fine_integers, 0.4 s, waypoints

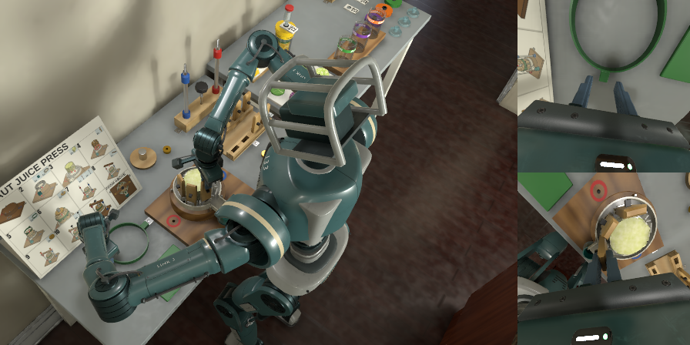R 308 58 197, 1 -1 -100, 92 -38 1, 11. L 427 384 49, 1 0 -100, -100 0 -1, 39. Base. Camera -175 659 1395, 26 -50 -82, -80 -59 11
30780,5832,19656,25993,17363,-14,1089,42733,38404,4888,-22106,22189,-148,3938,0,0,0

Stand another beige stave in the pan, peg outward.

30981,5650,17718,26000,17360,6,689,42732,38401,4896,-22105,22188,-148,3938,-9,0,0
